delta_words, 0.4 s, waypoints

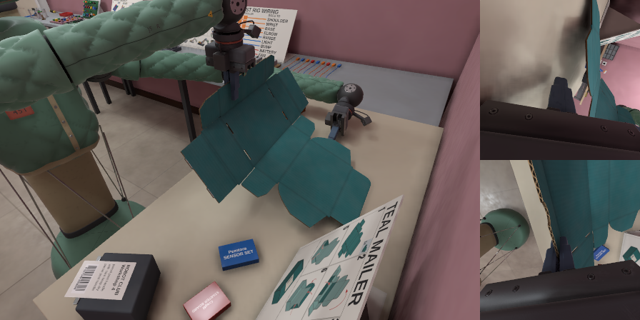R -37 312 663, -1 100 1, 85 1 -53, 3. L 267 561 771, -48 44 -76, -23 -90 -37, 0. Base. Camera 586, -4 62 78, 100 6 0

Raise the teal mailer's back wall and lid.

R left 10 down 30 away 10 tipaway 0 close 3 L left 30 up 2 near 46 tipaway 0 B500500500
